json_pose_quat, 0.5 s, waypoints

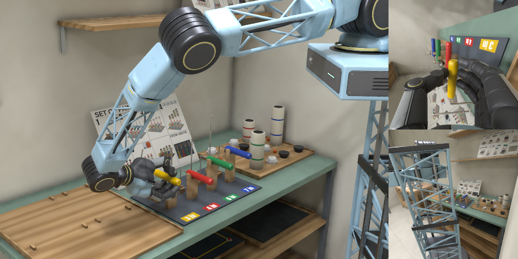R 577 -103 128, -65 -66 -37, 26 26 -93, 17, tips 0 -21 175, 30 18 178, 0 19 178, -30 19 178. Base. Camera 508 1262 750, 0 -95 -32, -100 0 1
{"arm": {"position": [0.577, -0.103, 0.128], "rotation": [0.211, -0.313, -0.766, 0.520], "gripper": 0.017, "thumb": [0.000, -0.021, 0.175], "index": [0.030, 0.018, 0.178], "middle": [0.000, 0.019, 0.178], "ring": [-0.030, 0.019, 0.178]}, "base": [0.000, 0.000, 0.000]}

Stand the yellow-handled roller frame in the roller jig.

{"arm": {"position": [0.539, -0.095, 0.123], "rotation": [0.251, -0.285, -0.695, 0.611], "gripper": 0.002, "thumb": [0.000, -0.007, 0.170], "index": [0.030, 0.011, 0.175], "middle": [0.000, 0.012, 0.175], "ring": [-0.030, 0.010, 0.175]}}
